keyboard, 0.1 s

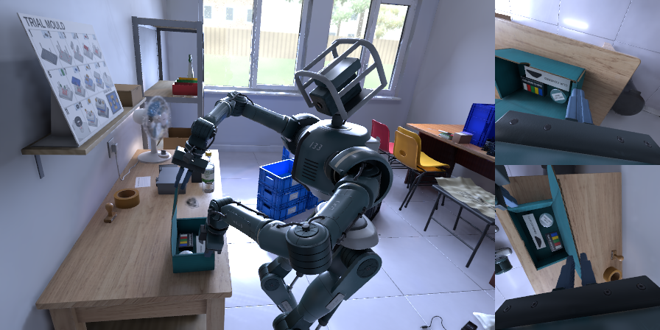R -205 447 871, -37 93 -7, -91 -38 -16, 12. L -93 622 742, -22 95 23, 12 26 -96, 0. Base. Camera 703, 2 38 92, 100 -6 0

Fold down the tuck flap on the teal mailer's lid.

R> d2 r5 w1 l1 x4
